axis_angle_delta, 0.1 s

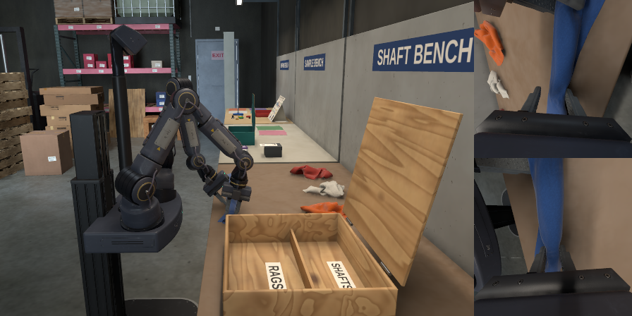R 390 -66 820, -22 0 -97, 97 -1 -22, 26. L 389 75 832, 65 5 -76, -76 3 -65, 48. Base. Camera 410 -1436 1374, 0 97 -23, 100 -1 -1

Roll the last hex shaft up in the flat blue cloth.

right position: 0.0 0.0 0.1; rotation: 0.42 0.04 0.91 0.4; gripper: 1.6
left position: -0.3 0.0 -0.4; rotation: 0.21 0.97 -0.08 1.1; gripper: 5.0
base: 0.0 0.0 0.0
